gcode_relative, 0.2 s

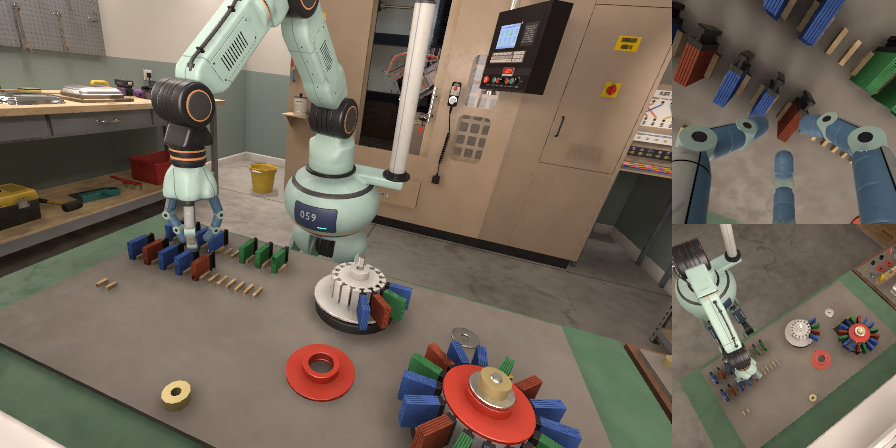R 498 -74 889, -1 1 -100, -8 100 1, 32, tips 0 -24 147, 21 12 146, -21 12 147. Base. Camera 971 350 1208, -88 -26 -40, -33 94 11

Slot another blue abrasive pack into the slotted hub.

G91 G1 X1.7 Y-13.9 Z-3.4 A-0.3 B0.0 C-3.4 S32.2
